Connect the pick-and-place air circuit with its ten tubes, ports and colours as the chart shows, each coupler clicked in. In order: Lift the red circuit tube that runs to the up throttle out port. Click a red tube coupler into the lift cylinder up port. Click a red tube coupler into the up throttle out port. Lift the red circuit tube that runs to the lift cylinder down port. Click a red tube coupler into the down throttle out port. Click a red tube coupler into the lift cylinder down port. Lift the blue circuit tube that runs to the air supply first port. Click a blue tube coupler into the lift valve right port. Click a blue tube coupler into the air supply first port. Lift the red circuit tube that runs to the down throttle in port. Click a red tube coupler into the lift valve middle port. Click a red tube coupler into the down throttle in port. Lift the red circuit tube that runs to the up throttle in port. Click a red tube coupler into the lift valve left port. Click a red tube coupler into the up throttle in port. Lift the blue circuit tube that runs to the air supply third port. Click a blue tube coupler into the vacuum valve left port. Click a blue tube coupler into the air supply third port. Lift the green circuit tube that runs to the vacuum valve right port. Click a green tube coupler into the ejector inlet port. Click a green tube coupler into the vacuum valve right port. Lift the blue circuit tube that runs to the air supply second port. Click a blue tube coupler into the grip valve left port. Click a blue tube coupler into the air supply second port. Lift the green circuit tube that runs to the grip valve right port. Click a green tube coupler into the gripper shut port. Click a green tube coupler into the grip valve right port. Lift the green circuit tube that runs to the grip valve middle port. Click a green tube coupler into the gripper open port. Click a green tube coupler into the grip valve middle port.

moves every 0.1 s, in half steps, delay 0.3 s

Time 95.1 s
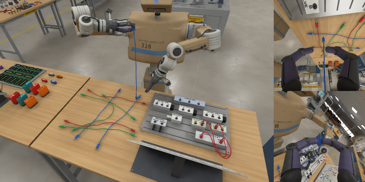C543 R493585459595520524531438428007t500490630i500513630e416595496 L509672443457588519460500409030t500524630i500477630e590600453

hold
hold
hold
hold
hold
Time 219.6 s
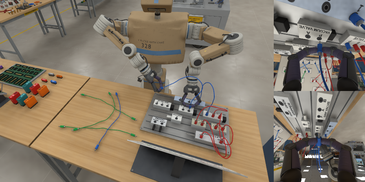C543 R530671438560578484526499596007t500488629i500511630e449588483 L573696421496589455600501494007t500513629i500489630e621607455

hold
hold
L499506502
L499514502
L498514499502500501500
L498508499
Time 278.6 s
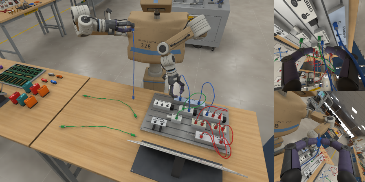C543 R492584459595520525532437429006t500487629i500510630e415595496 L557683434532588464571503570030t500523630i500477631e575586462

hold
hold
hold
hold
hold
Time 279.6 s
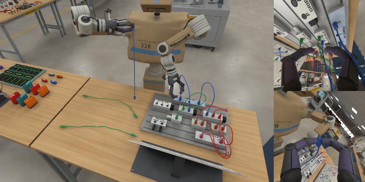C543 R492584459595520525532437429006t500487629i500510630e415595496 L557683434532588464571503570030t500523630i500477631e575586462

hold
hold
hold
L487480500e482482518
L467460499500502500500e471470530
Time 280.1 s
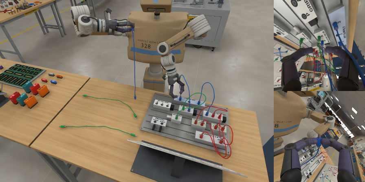C543 R492584459595520525532437429006t500487629i500510630e415595496 L557683434532588464571503570030t500523630i500477631e575586462

L455444500504514500500e480466530
L456438502511530501500e501464525
L464436504515542501500e519460521
L470434507517550502500e530458520
L474430511517556502500e542458519
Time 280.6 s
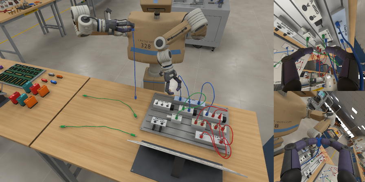C543 R492584459595520525532437429006t500487629i500510630e416595496 L548672434528589464579500562030t500523630i500477631e572578469

L478430516514556503500e548466516
L477432522513556505500e545470517
L474440529512556504500e537472519
L465452538509558505500e527476518
L457466543506556505500
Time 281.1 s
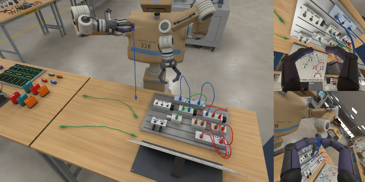C543 R492584459595520525532437429006t500487629i500510630e416595496 L540654437509594468599496516030t500523630i500477631e583567474

L451482547504556506500
L449498548501556507500
L450514549498558508500
L453528548495558509500
L462544539495556511500
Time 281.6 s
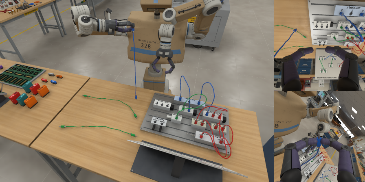C543 R492584459595520525532437429006t500487629i500510630e415595496 L527647448488596473593501463030t500523630i500477631e588563477

L470558532492556512500e503530468
L477566522489554512500
L477570515487554511500
Ri500477482 L472564506488546510500
L470556498489534508500
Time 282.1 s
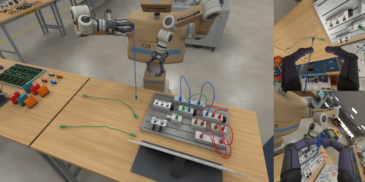C543 R492584459595520525532437429006t500487629i500510630e416595496 L516661458467592478561503421030t500523630i500477631e588570470

L482532495493516505500
hold
L504498502499500502500
hold
hold
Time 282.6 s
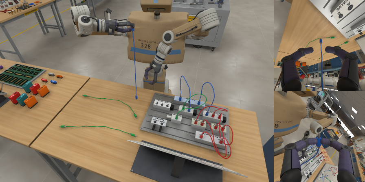C543 R492584459595520525532437429006t500487629i500510630e415595496 L510672458457589481539499408030t500523630i500477631e585579463

L502498501
hold
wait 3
L493516492500514500500
L482536482499528497500
L473552470499538497500e484552474
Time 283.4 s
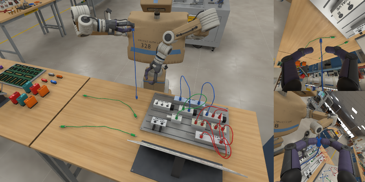C543 R492584459595520525532437429006t500487629i500510630e415595496 L510672458457588481539500408030t500523630i500477631e585579463

L465562467501546498500e477560475
L460566468499548502500e469568477
L457562474500546504500
L458550481500538504500
L462536492499528506500
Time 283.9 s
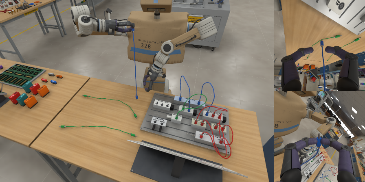C543 R492584459595520525532437429006t500487629i500510630e416595496 L502685451455589496509500400030t500523630i500477631e580593457

L466524501498516504500
L473516504e478536500
L486506506499500502500
hold
hold
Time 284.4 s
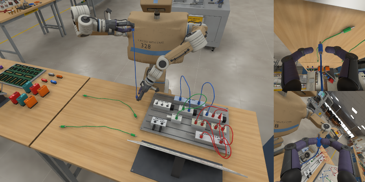C543 R492584459595520525532437429006t500487629i500510630e416595496 L491696449454588508481500402030t500523630i500477631e571605457

hold
hold
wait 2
L503498499t500495500i500505500
L502498496
Li500505500
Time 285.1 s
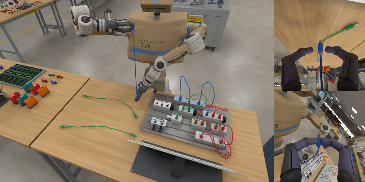C543 R492584459595520525532437429006t500487629i500510630e415595496 L490697449453588508482499402030t500523630i500477631e571606456

Lt500498500i500505500
Lt500498500i500505500
Lt500497500i500505500
Lt500497500i500505500
Lt500496500i500505500
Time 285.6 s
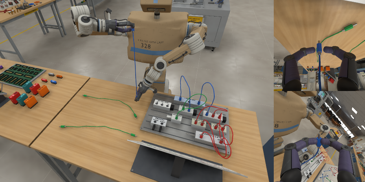C543 R492584459595520525532437429006t500487629i500510630e415595496 L490697448453588508482499402018t500518630i500483631e571607456

Lt500496500i500505500
Lt500498498i500505497
Lt500492494i500515490
Lt500486489i500522482
Lt500485489i500523482
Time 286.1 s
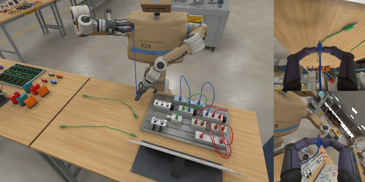C543 R492584459595520525532437429006t500487629i500510630e415595496 L490697448453588508482499402009t500514631i500488632e571607456

Lt500484490i500525482
hold
R504502505 L505494503
R504522505 L512478504501494498500
R504544502497498501500 L522462505503486495500
R502560501483492503500 L538464506505470489500
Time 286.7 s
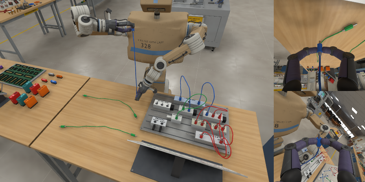C543 R492584459595520525532437429006t500487629i500510630e415595496 L490697448453588508482499402007t500513629i500489630e571606456

R502564501466484505500 L552478509510454485500
R504564500454478506500 L559486512508446484500
R503564499451476508500 L562490511506444483500e513474505
R501562498450476510500 L562494511506444485500e511476505
R498564499448476509500 L563494512503442486500
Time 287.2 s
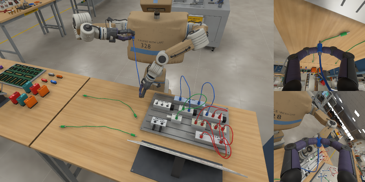C543 R492598459592526529538427443006t500487629i500510630e414597496 L499691449459591501509505401007t500513629i500489630e577599456

R501562498449476508500 L564496511499442488500
R501562498449476508500 L566500511498442490500
R499562497448476509500 L568500508495444493500
R499564497448476509500 L572502505491442495500e499486506
R500562500451476508500 L572504501490442497500
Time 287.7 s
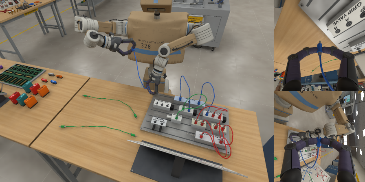C543 R491616457583547531551415492006t500487629i500510630e417590498 L516690451474595485558503419007t500513630i500489630e580593457

R498562499451478508500e499484511 L569506493488444501500
R499562497448478509500 L562510476484444505500
R499564497448476509500 L554514460480444508500
R496562498449476508500 L533514449482450509500
R496562498449476508500 L514514442483458511500
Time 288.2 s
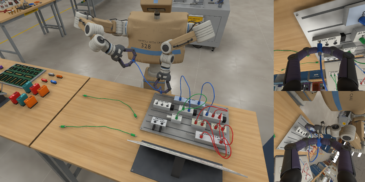C543 R490635456572566522553427542006t500487629i500510630e416585501 L535692449488593466591497460007t500513630i500489630e580592458

R498562499449478508500 L504512448487476507500
R498562499449478508500 L500508460
R497562501449476508500 L500504478
R497562501451476508500
R499564502453480508500
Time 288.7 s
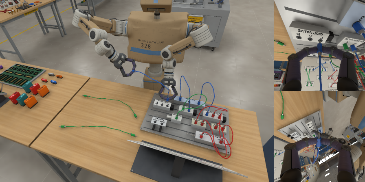C543 R489653455564577504543460581006t500487629i500510630e413586503 L540696435496587451600501494007t500513630i500489630e579597456

R499562502461484505500
R499536502479490502500
hold
hold
hold
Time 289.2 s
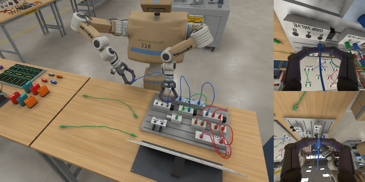C543 R487670454561578485527498596007t500487629i500510630e409592503 L540696433496587451600501494007t500513630i500489630e579598456

hold
hold
R500496500
hold
hold
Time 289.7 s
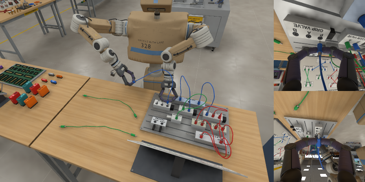C543 R487671454560578484526500596007t500487629i500510630e409592503 L540696433496587451600501494007t500513630i500489630e579598456

hold
hold
L504506502499498502500
L504512500e496510498
L505512498497500501500e496508498
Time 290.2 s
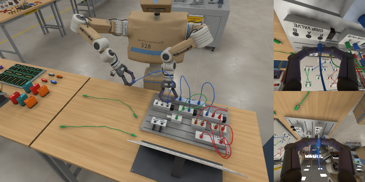C543 R487671453560578484526500596007t500487629i500510630e409592504 L540696433496587451600501494007t500513630i500489630e579598456

Re500508496 L504508497
L503506499
L502506501
L502506501
L502506501
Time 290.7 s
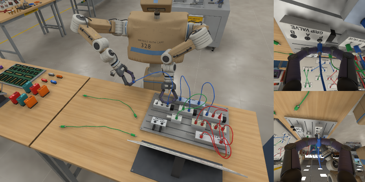C543 R487671454560578484526500596007t500487629i500510630e409593503 L540699432495586450600502494007t500513630i500489630e578600455

hold
hold
hold
hold
L503504504496500503500
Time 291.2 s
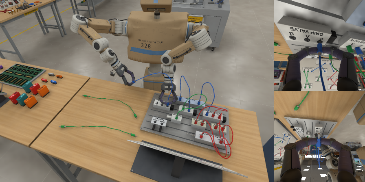C543 R487671454560578484526500596007t500487629i500510630e409593503 L540701432496586450600502494007t500513629i500489630e578601455

L503506504492500503500
L503508504t500485490i500525480
L503510504
L502516501
L502518501
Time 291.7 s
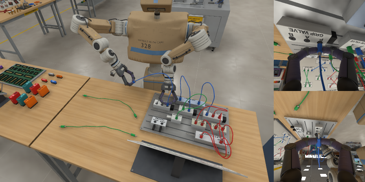C543 R487671454560578484526500596007t500487629i500510630e409593503 L540701432495585447600503494007t500513629i500489630e577602455

L502518501
L502516501
L504514502t500484490i500524483
L504512502
L504508502
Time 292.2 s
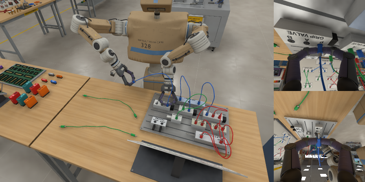C543 R487671454560578484526500596007t500487629i500510630e409593503 L540703432495584447600503494008t500514629i500490629e576604455

L503502504
L503498504
L503496504
L503494504
hold
hold
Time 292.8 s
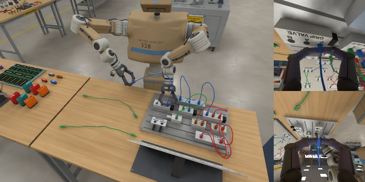C543 R487671453560578484526500596007t500487629i500510630e409593503 L540703432495585447600503494007t500514629i500490629e577604455

Lt500488492i500519487
Lt500496498i500507497
Lt500501500i500499500
Lt500503500i500497500
Lt500505500i500495500
Lt500511501i500488500
Lt500508500
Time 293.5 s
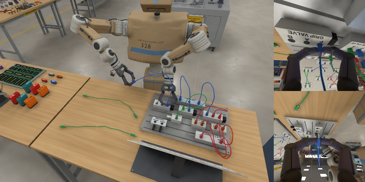C543 R487671454560578484526500596007t500487629i500510630e409593504 L540703432495585447600503494011t500516630i500488631e577603455

Lt500504500i500493500
Lt500499500
Lt500499500
hold
Rt500514492i500477481
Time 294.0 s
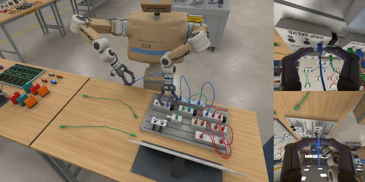C543 R487671453560578484526500596007t500487629i500510630e409593503 L540703432495585447600503494030t500524630i500477631e577603455

L503494504
L505478516
L506456532499500502500
L508438547502502510500e519446512
L507426556505504521500e546436510
L497420559507508530500e567440510
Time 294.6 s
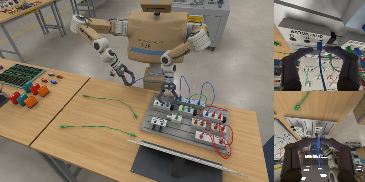C543 R487671453560578484526500596006t500487629i500510630e409593503 L541698435494584447600503494030t500524630i500477631e577600456

R504498500499500502500 L479422559510510537500
L453430552511510539500
L432438541511510539500
L417446534509512539500
L411450529509512540500
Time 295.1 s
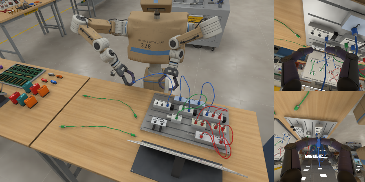C543 R487671453560578484526500596006t500487629i500510630e409593503 L536679450467582454594531488030t500524630i500477631e591585459

L408454527510512541500e524536483
L410458521510510541500e519544481
L408464513510510541500
L410472501508510538500
L430488484505508525500
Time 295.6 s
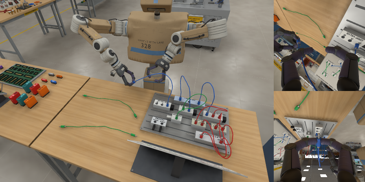C543 R487671453560578484526500596006t500487629i500510630e409593503 L511666458436569466576563484030t500524630i500477631e597590456

L453502474502504514500
L476504481
L494500495
hold
hold
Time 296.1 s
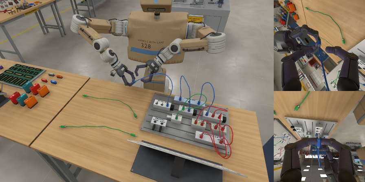C543 R487671453560578484526500596006t500487629i500510630e409593503 L494663455422557472562577484030t500524630i500477631e597605451

L490506497502502501500
L479514494501502503500
L474518493501502503500
L476518494501500503500
L480514494501500503500
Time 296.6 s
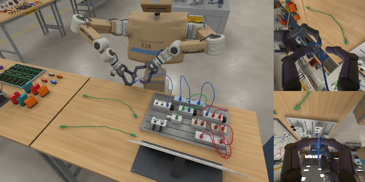C543 R487671453560578484526500596006t500487629i500510630e409593503 L491665454422556473561578484030t500524630i500477631e596608451

L485510494
L492506498
hold
hold
hold
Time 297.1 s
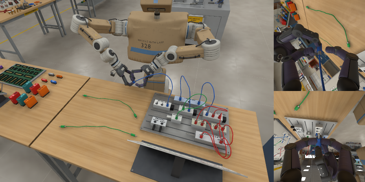C543 R487671453560578484526500596006t500487629i500510630e409593503 L486669452421555474560579484030t500524630i500477631e592613450

Lt500495500i500505500
L503498504
Li500505500
Lt500498500i500505500
Lt500498500i500505500
Lt500497500i500505500
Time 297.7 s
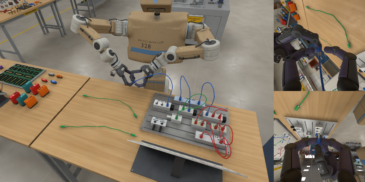C543 R487671453560578484526500596006t500487629i500510630e409593503 L486669452421555474560579484021t500519630i500481631e592613450

Lt500497500i500505500
Lt500496500i500500499
Lt500496500i500499500
Lt500501500i500501500
Lt500499498i500508497
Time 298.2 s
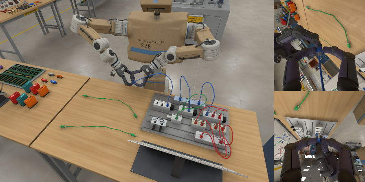C543 R487671453560578484526500596006t500487630i500510630e409593503 L486669452421555474560579484012t500514630i500485631e592613450

Lt500498498i500509496
Li500506498
R501496503 Lt500497499i500505498
Rt500511494i500482487 Lt500496499i500506498
Rt500504498i500493496 Lt500496498i500507497
Rt500499500i500501500 Lt500495498i500508496
Rt500497500i500503500 Lt500495497i500509495
Rt500495500i500505500 Lt500494497i500510495
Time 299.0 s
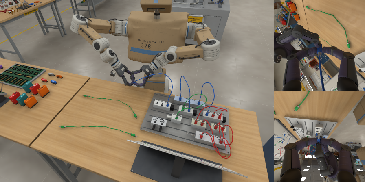C543 R487671453560578484526500596007t500487630i500510630e409593503 L486669452421555474560579484009t500514630i500488630e592613450

Rt500491500i500511500 Li500510495
Rt500494500i500508501 Lt500493496i500511494
Rt500497500
Lt500492496i500513494
Rt500501500i500501500
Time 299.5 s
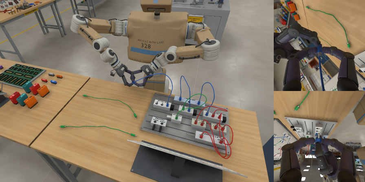C543 R487671453560578484526500596024t500478630i500519630e409593503 L486669452421555474560579484008t500513629i500489630e592613450

Lt500491495i500514492
hold
R499498502 Lt500490494i500515491
R483498507e484514510 Lt500489494i500516490
R461496514e468518526 L504494502
R443474518502502505500e470498541 L516478499499502497500t500489493i500518489e513474500
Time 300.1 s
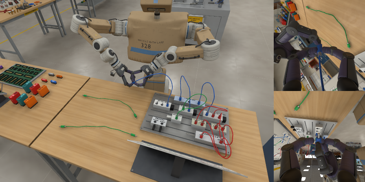C543 R487671453560578484526500596026t500479630i500521631e409593503 L486669452421555474560579484007t500513630i500489630e592613450

R432456519503504511500e478478547 L532458499496504494500e528454503
R420460520505506516500e480480544 L552440500494508490500t500488492i500519487e547438513
R409474520508506520500e483490538 L570432500491512486500e561430518
R401488521510506523500e486492531 L583434500489514486500t500487491i500520486e575432525
R400496520510506523500e488498523 L592444500489514483500
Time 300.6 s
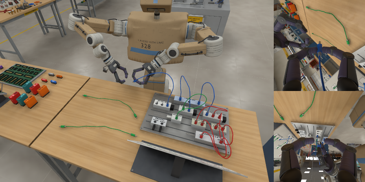C543 R470665458554582483529500596026t500479630i500521631e401592515 L492662451422557475562576480007t500513630i500489630e598605452

R400502520509506522500 L601454500488516480500t500486491i500522485
R402506520509506522500 L603466501489516481500
R402508520510506525500e496504507 L605478502489514483500t500485490i500523484
R400512520510508525500e498504504 L609484502489514483500
R401512519508508524500 L609490502489516481500t500484489i500524482
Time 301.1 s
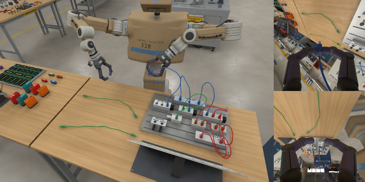C543 R443665463538592488535498594026t500479630i500521631e397592524 L517649451428566478569563464007t500513630i500489630e621591460

R401512519508506524500 L609494502489516481500
R401516519510506525500 L607502501489514481500
R398518519510508525500 L609510502488514480500e571520559
R403520518508508524500 L605520502489516481500e561526556
R408526518508506524500 L602530503489516481500e558536553
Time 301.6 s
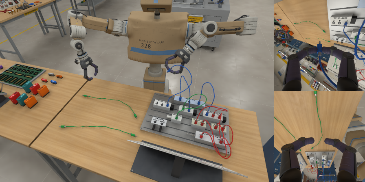C543 R415669468518598494541499591026t500479630i500521631e395593526 L546647451436574479571547448007t500513630i500489630e645593474

R427536514506504519500 L596544502489516481500
R452542509504504513500 L589558503488514480500
R475528505 L577572503488514480500
L566584502488514480500
R499498502498500504500 L554590501489514483500
